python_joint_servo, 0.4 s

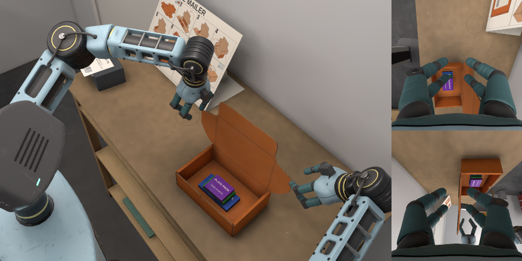R joints 88 43 -70 58 -63 92 15, 593 -222 210, 3 64 -76, -100 -3 -7, 36, tips 19 -26 131, 19 26 131, -19 26 131, -19 -26 131. L joints 121 23 -107 81 -71 98 58, 514 130 237, 6 20 -98, 99 8 8, 30, tips 19 24 130, 19 -23 130, -19 -23 130, -19 23 130. Torso joints 677. Base. Camera 83 -454 1018, 39 50 -77, 79 -61 0
right.servo_j([1.535, 0.748, -1.216, 1.007, -1.105, 1.601, 0.269])
right.gripper.move(0.036)
right.move_thumb(0.019, -0.026, 0.131)
right.move_index(0.019, 0.026, 0.131)
right.move_middle(-0.019, 0.026, 0.131)
right.move_ring(-0.019, -0.026, 0.131)
left.servo_j([2.118, 0.400, -1.866, 1.417, -1.240, 1.718, 1.020])
left.gripper.move(0.030)
left.move_thumb(0.019, 0.024, 0.130)
left.move_index(0.019, -0.023, 0.130)
left.move_middle(-0.019, -0.023, 0.130)
left.move_ring(-0.019, 0.023, 0.130)
torso.move(0.677)
base.move(0.000, 0.000, 0.000)

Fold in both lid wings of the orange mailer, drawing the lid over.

right.servo_j([1.535, 0.751, -1.215, 1.015, -1.105, 1.599, 0.272])
right.move_thumb(0.019, -0.026, 0.130)
left.servo_j([2.072, 0.264, -1.883, 1.140, -1.284, 1.745, 0.875])
left.gripper.move(0.035)
left.move_thumb(0.019, 0.025, 0.131)
left.move_index(0.019, -0.026, 0.131)
left.move_middle(-0.019, -0.026, 0.131)
left.move_ring(-0.019, 0.026, 0.131)
